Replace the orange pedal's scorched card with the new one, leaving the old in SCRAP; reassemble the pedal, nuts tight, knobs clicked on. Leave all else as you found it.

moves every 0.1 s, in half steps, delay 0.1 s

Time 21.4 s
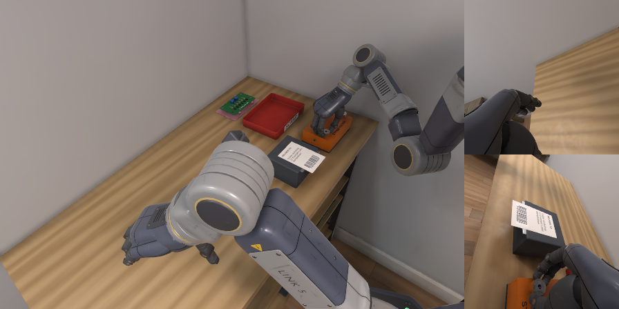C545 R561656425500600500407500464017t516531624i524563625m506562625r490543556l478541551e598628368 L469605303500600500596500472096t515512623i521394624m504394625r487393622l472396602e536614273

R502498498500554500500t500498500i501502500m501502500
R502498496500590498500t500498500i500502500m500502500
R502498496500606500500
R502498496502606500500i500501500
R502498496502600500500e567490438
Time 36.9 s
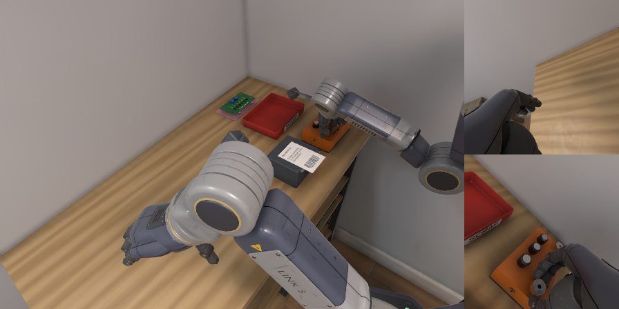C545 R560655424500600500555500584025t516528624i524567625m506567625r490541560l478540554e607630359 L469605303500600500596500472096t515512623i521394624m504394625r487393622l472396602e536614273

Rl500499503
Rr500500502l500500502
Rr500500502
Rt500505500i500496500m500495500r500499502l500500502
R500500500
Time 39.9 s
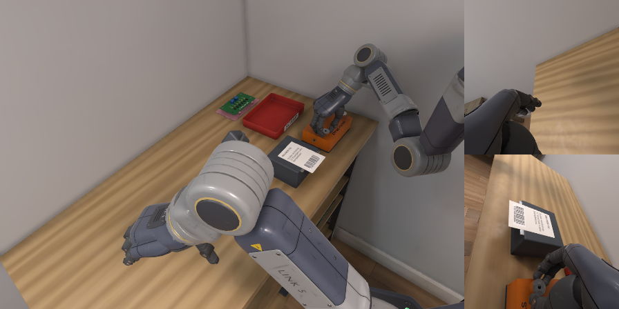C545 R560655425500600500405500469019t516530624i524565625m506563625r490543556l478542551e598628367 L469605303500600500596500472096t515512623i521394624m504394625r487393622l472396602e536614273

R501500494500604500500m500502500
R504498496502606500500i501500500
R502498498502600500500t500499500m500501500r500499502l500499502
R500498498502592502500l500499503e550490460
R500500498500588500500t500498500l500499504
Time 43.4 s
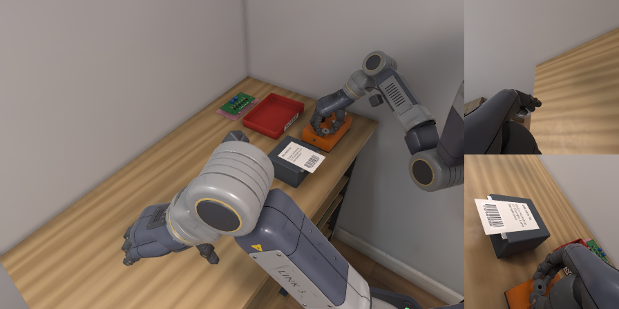C545 R561655424501600500400501494017t516531624i523564625m506562625r490541557l478541552e603630361 L470605303500600500596500472096t515512623i521394624m504394625r487393622l472396602e536614273

R502496498500472500500
Rt498514495m500495498r500501499
hold
hold
hold
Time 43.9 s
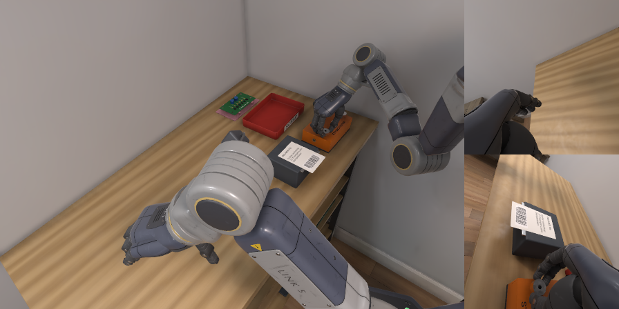C545 R561655425500600499407500463017t516532624i523564625m506563625r490543556l478542551e598628368 L469605303500600500596500472096t515512623i521394624m504394625r487393622l472396602e536614273

hold
R502496496
hold
hold
R502496498500506500500t499508498i500496499m500497499
R502496498500518500500t500501500i500499500m500499500
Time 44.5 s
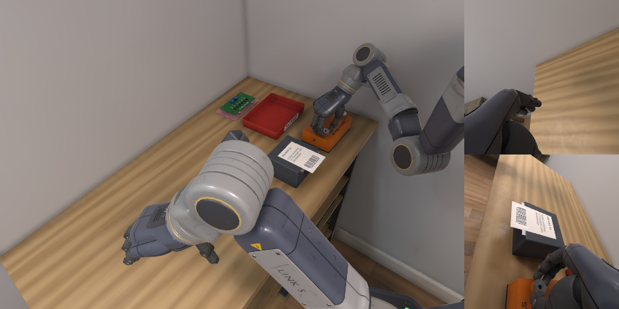C545 R561655424500600499407500464017t515531624i523564625m506563625r490543556l478542551e598628368 L469605303500600500596500472096t515512623i521394624m504394625r487393622l472396602e536614273

R502496496500554500500t500499500i500501500m500501500
R502496496502590498500t500498500i499503500m500503500
R502498496502606498500
R502498498502606500500i500502500
R502498498502600502500
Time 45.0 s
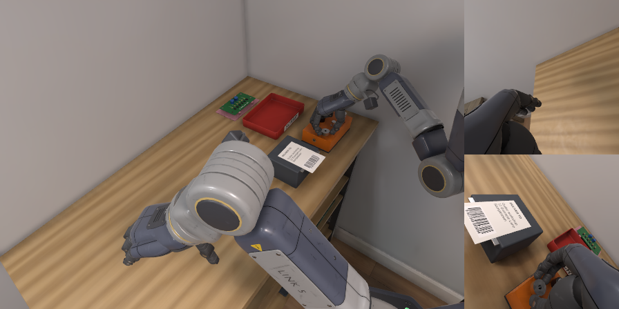C545 R561655424501600499405501532023t514529624i523567625m506567626r490543556l478542551e609630354 L470605303500600500596500472096t515512623i521394624m504394625r487393622l472396602e536614273

R500500498502592502500
R500500498500588500500
R500500498500588500500
R500500498500590500500
R502498500502596500500m500499499
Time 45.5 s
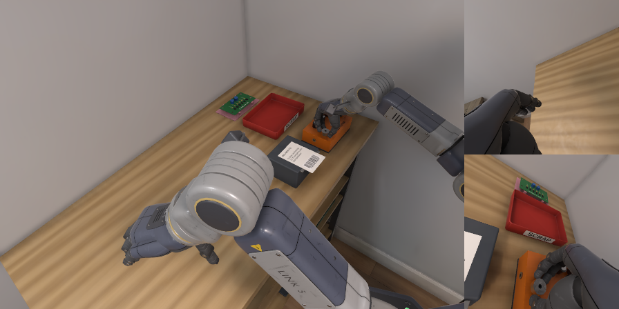C545 R560655424500600499455501589023t515529624i523567625m506567626r490543556l478542551e622627346 L469605303500600500596500472096t515512623i521394624m504394625r487393622l472396602e536614273

R502498502502604500500m500498499
R500498500500608500500
R500498500500606498500m500499500
R502498500500574498500
R502498500500530498500
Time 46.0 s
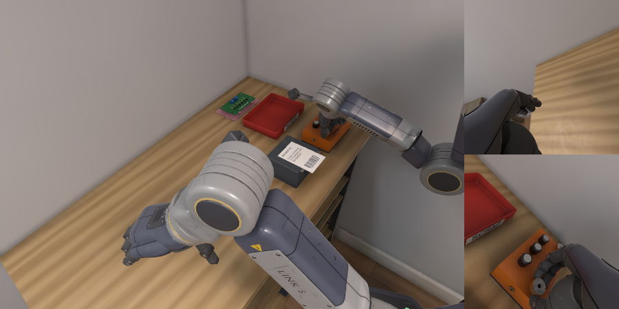C545 R560655424500600500553500585023t515529624i523567625m506566625r490543556l478542551e609630358 L469605303500600500596500472096t515512623i521394624m504394625r487393622l472396602e536614273

hold
hold
Rt501499500m500501500r500499502l500499502
Rt501498500m500502500r500499503l501497503
Rr500500505l501498505
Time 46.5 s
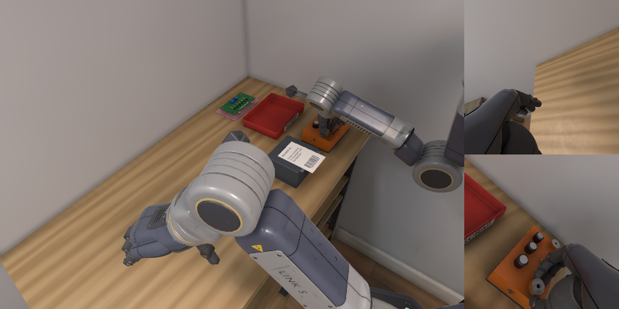C545 R560655424501600500558500581024t515528624i523567625m506566625r490542557l478541552e606630360 L470605303500600500596500472096t515512623i521394624m504394625r487393622l472396602e536614273

R500502500m501501500r500500505l500499503
Rr500499503l500500502
Rr500500502l500500502
Rr500500502
R502498500r500500502l501500502
Rt500503500i500495500m500496500r500499503l501500502
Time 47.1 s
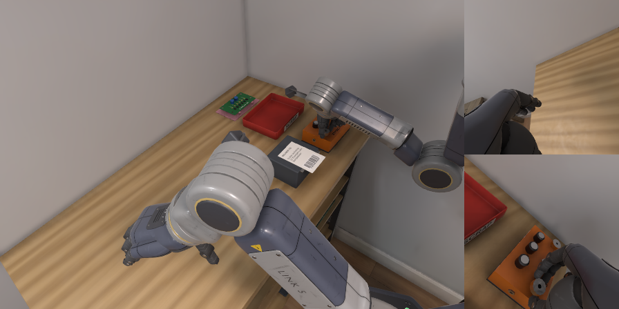C545 R560655424501600500558500581026t515527624i523567625m507567625r490541563l478539557e605630360 L469605303500600500596500472096t515512623i521394624m504394625r487393622l472396602e536614273

hold
R502500500500496502500m500496500l500500501
R502500498500492502500m499500500
R502498498500474500500t500507499i500496499m500497499r500500498l500500499
R502500498500434500500t501513496i499493497m500495497r500500497l501500497
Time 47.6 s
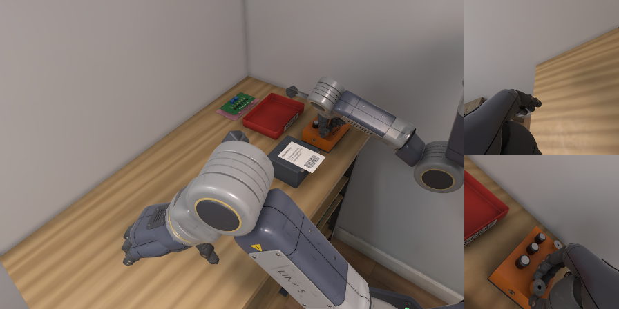C545 R560655424500600500554500584020t515529624i524564626m506564625r490540566l479539559e606630360 L469605303500600500596500472096t515512623i521394624m504394625r487393622l472396602e536614273

R504500498500402500500t501515495i499491497m500493497r500500497
R504498498500394502500t501515495i499491497m500493497r500500497l501501497
R502498498500398502500i499490497m500493498r500500497
R502498498500404502500r500500497l500500498
R502498498500410500500r500500497l500500498
